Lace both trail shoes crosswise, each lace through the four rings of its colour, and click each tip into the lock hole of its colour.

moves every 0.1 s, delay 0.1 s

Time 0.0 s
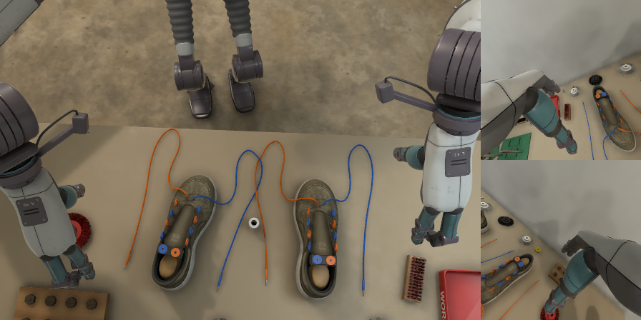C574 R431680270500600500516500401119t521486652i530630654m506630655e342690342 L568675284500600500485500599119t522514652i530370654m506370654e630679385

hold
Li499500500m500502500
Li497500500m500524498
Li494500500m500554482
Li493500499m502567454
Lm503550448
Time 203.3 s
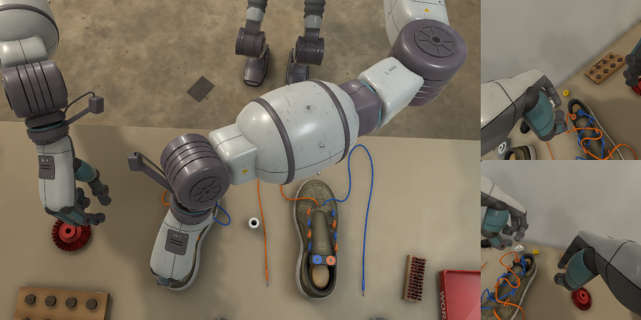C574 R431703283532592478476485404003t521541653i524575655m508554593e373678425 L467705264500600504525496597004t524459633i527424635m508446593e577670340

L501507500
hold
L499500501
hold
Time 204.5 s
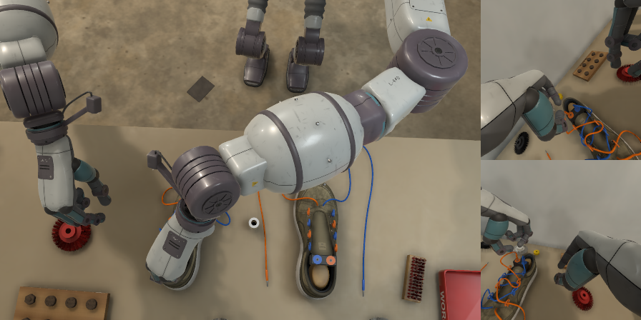C574 R431703283533592478476485404003t521541653i524575655m508554593e373679425 L467710264502600503548497588004t524459633i527424635m508446593e580675339

L501509500
L500508500
L500506500
L499504500
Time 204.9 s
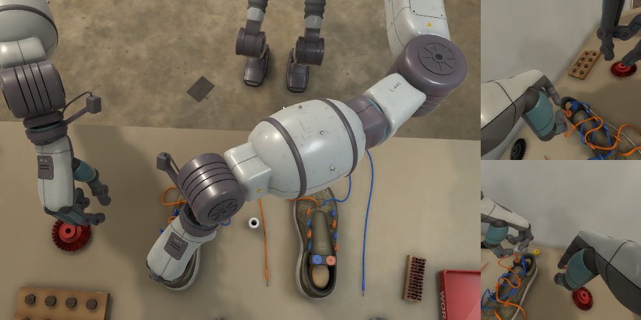C574 R431703283533592478476485404003t521541653i524575655m508554593e373679425 L467713264503600502556497583004t524459633i527424635m508446593e581678338

hold
hold
hold
Lt500497500i500502500
Lt500495500i500504500
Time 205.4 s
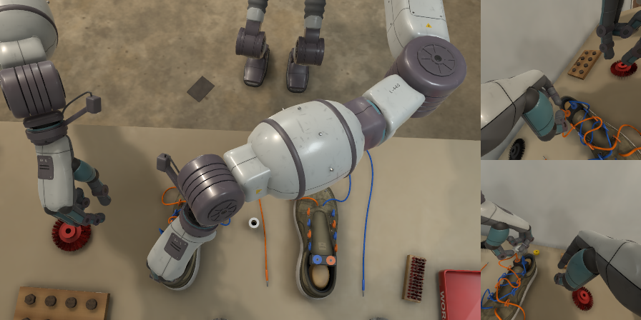C574 R431703283533592478476485404003t521541653i524575655m508554593e373679425 L467715264503600502556497583004t524459633i527424635m508446593e581679338

Li500504500
Lt500496500i500505500
Lt500497500i500505500
Lt500497500
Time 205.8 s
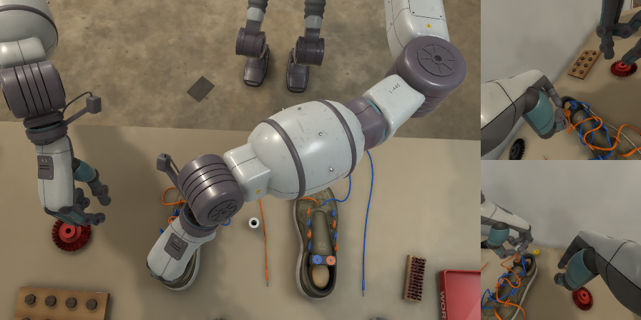C574 R431703283533592478476485404003t521541653i524575655m508554593e373679425 L467715264503600502556497583000t524454633i527429635m508446593e581679338

Lt500497500i500505500
Lt501496500i501505500
Lt501496500
Lt500495500i501505499
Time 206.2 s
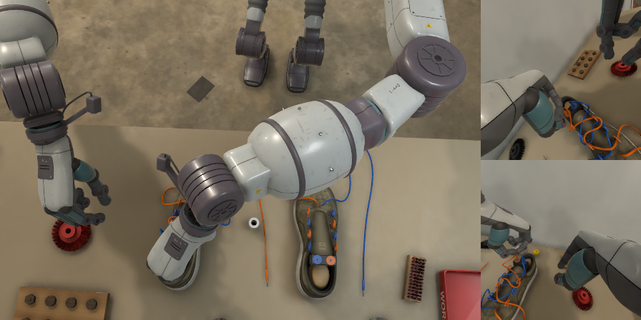C574 R431703283533592478476485404003t521541653i524575655m508554593e373679425 L467715264503600502556497583000t524451634i528434636m508446593e581679338

Lt500499499i500502499
Lt501492495i501509495m500500498
Lt502484490i503516489m500501496
Lt503480488i504519487
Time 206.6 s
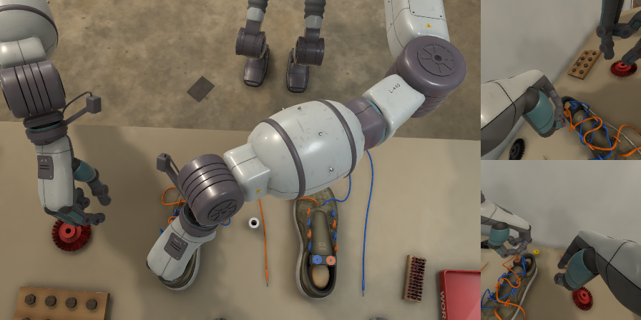C574 R431703283533592478476485404003t521541653i524575655m508554593e373679425 L467714264503600502556497583000t524450634i528435636m508446592e581679338

L500501500m500500496
L500504500m500500496
L500507500t503481488m500500496
L499510500m500500496
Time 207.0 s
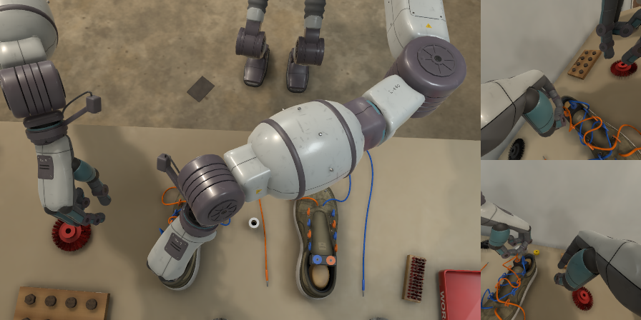C574 R431703283533592478476485404003t521541653i524575655m508554593e373679425 L467715264503600502556497583000t524450634i528435636m508446586e581679338

L499512500m500500496e502503500
L500513500m500500496e501503499
L501511499m500500496e501504499
Lm500499497e501505499
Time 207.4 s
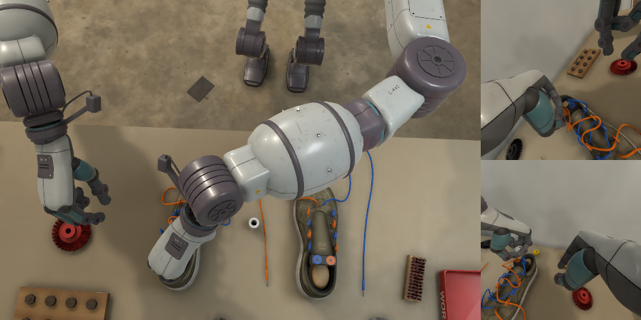C574 R431703284533592478476485404003t521541653i524575655m508554593e373679425 L466718264502600502556497583000t524450633i528435636m508446581e581680338

L501509498
L501506498m500498499
L501502498
L502498498
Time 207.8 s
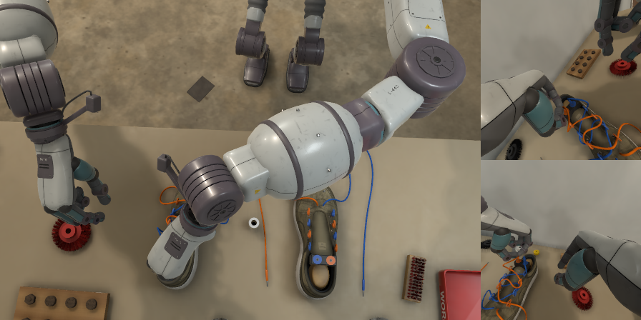C574 R431703284533592478476485404003t521541653i524575655m508554593e373679425 L466717264502600502556497583000t524450633i528435636m508444579e581680338

L502496499
L502498499
hold
hold
hold
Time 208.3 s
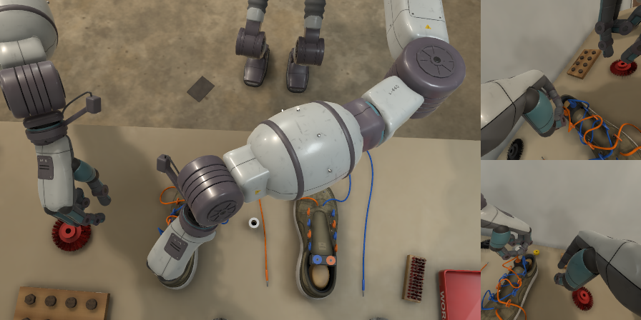C574 R431703283533592478476485404003t521541653i524575655m508554593e373679425 L466716264503600502556497583000t524450634i528435636m508444579e581680338

Lt502485490i503514489m500501502
Lt501498496i501502495m500501506
Lt500509500i499490499m500503510
Lt500513500i498487500m500500508
Lt500514502i498486501m500499508
Lt500507501i499493501m500499505
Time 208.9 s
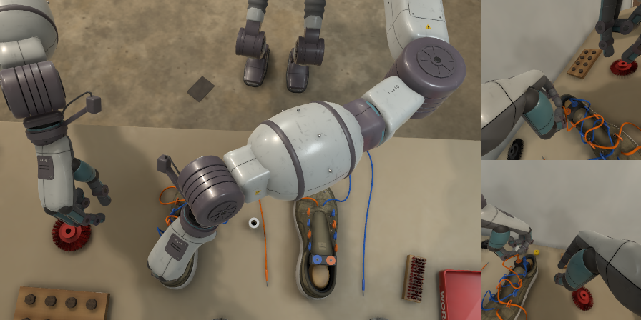C574 R431703283533592478476485404003t521541653i524575655m508554593e373679425 L467716264503600502556497583000t524456633i527427635m508446588e581680338

Lt500502500i500498500m500500503
Li500501500m500501502
L500498500
L500496500
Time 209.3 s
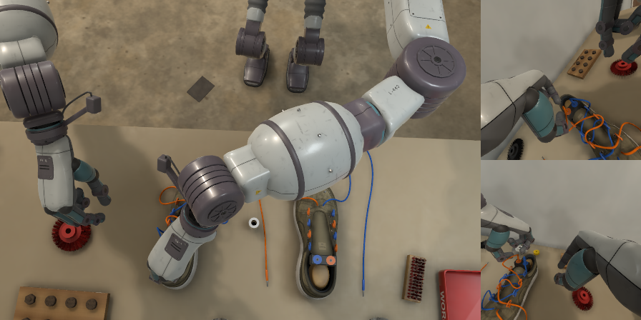C574 R431703283533592478476485404003t521541653i524575655m508554593e373679425 L467716264503600502556497583009t524463633i526421635m508446593e581680338

L500489500
L500482500e497489502
L500477500e497487503
L500475500e496488503
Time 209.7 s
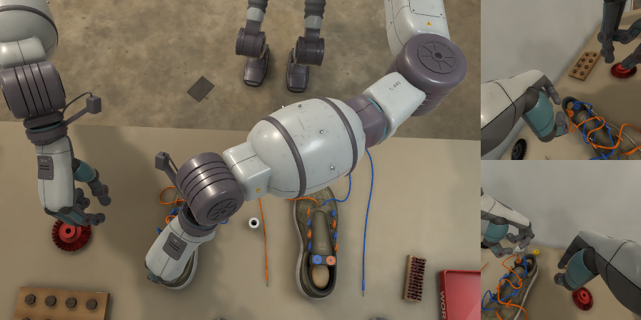C574 R431703283533592478476485404003t521541653i524575655m508554593e373679425 L467712264503600502556497583009t524463633i526421635m508446593e580677339

L500480500e497489503
L500487500
L500493500
L500498500
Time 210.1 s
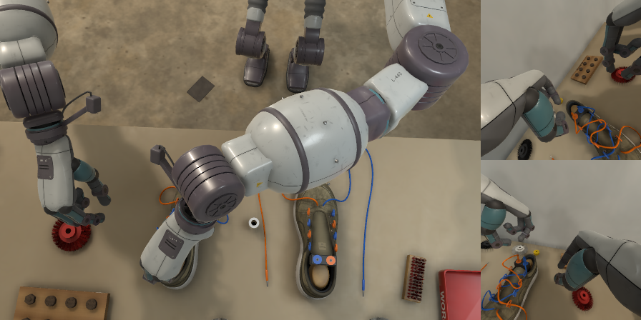C574 R431703283533592478476485404003t521541653i524575655m508554593e373679425 L467703264503600502556497583009t524463633i526421635m508446593e579673340

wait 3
Rt500497501i499504501
Rt500484503i498520503
Rt500464503i498535502
Rt500456500i498546497
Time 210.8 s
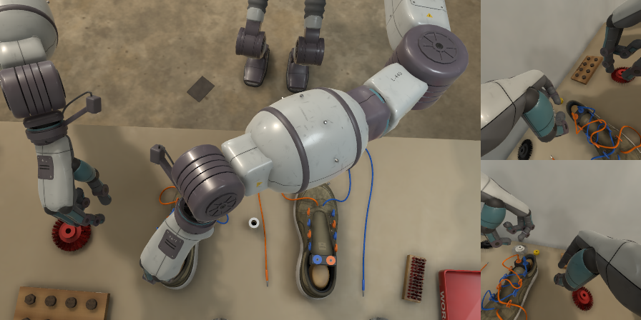C574 R431703283533592478476485404010t521537654i523581656m508554593e373679425 L467703264503600502556497583009t524463633i526421635m508446593e578672340

Rt501464497i500536495
Rt501477495
hold
hold
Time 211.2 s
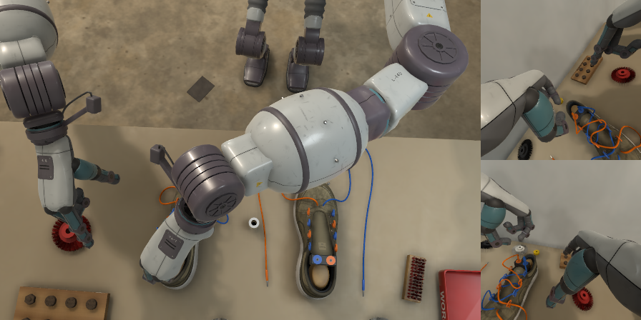C574 R431703283533592478476485404079t522492654i522628653m508554593e373679425 L467703264503600502556497583009t524463633i526421635m508446593e578672340

hold
hold
hold
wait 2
R507500500t500504501i500499500 L509500499500495501500
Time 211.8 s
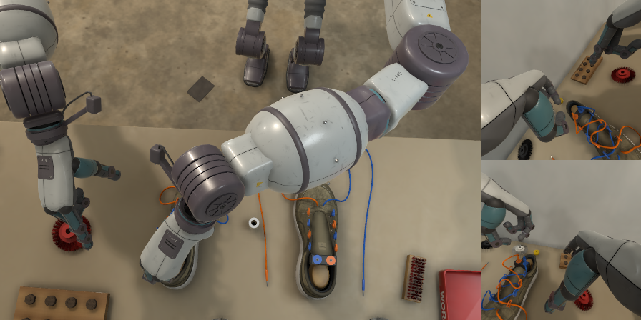C574 R431703283533592478476485404085t522487652i522629653m508554593e373679425 L467703264503600502556497583009t524463633i526421635m508446593e578672340

R514501500500499500500t500510501i500496501 L520500497500488501500
R525500500500498501500t499513502i499493502 L536500495500480501500t500496498i500504498m500500498
R532500499500498501500t499513501i499491501 L546500495499474501500t500499500i500501500m500499500e532491502
R536500499500498501500t500512500i500490501 L552501494499471501500t500499500i500501500e534488504
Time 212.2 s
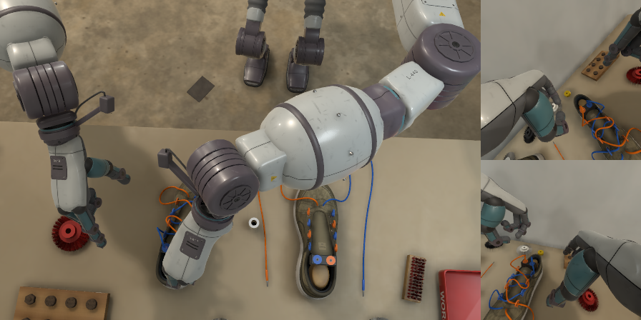C574 R438703283533592478477485404072t521497653i521624654m508554593e374679423 L478703262501600502536498593006t524461632i526423634m509446592e585672340

R537500500501498501500t500511500i500489500 L552501493500470501500t501493498i501506498m500500498e528491504
R536501500501498501500t500509499i500490500 L552501493500469501500t500500501i500500501m500501500e524493504
R535502499500498501500t501510494i500490500e510492485 L553502493500469501500t500499500i500501500e522494504
R536500499500498500500t502512485i500489495 L553501493500469501500t499502502i499498502m500500501e520495504
